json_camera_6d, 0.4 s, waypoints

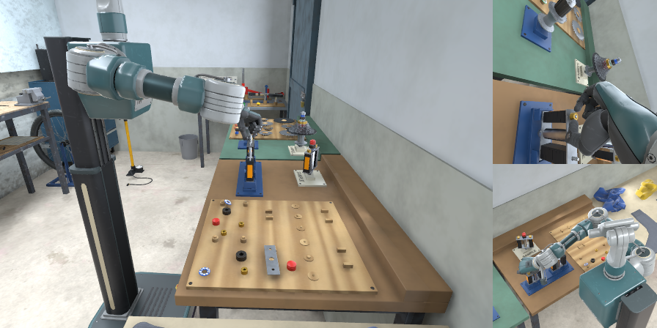R 23 -94 1098, 28 94 18, 58 -31 75, 7, tips 17 32 106, 19 63 108, 6 44 71, -9 40 61, -22 40 57. Base. Camera 440, 1 -92 -38
{"arm": {"position": [0.023, -0.094, 1.098], "rotation": [-0.763, 0.105, 0.637, 0.584, -0.310, 0.750], "gripper": 0.007, "thumb": [0.017, 0.032, 0.106], "index": [0.019, 0.063, 0.108], "middle": [0.006, 0.044, 0.071], "ring": [-0.009, 0.040, 0.061], "little": [-0.022, 0.040, 0.057]}, "base": [0.000, 0.000, 0.000]}

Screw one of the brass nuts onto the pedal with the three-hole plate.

{"arm": {"position": [0.022, -0.092, 1.097], "rotation": [-0.692, 0.071, 0.719, 0.680, -0.272, 0.681], "gripper": 0.000, "thumb": [0.018, 0.036, 0.106], "index": [0.018, 0.058, 0.108], "middle": [0.006, 0.044, 0.073], "ring": [-0.010, 0.040, 0.066], "little": [-0.022, 0.039, 0.060]}, "base": [0.000, 0.000, 0.000]}
